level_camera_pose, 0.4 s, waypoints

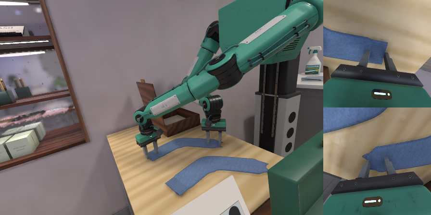R 212 420 665, 0 100 1, -93 -1 37, 43. L -111 420 628, 1 100 1, -82 2 -57, 43. Base. Camera 434, -4 29 96, 99 14 0
R553605416500600501407499537043 L472605407501600501418502443043 B500500500

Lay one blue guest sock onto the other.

R553607416500600500407499537043 L472607407501600501418501443043
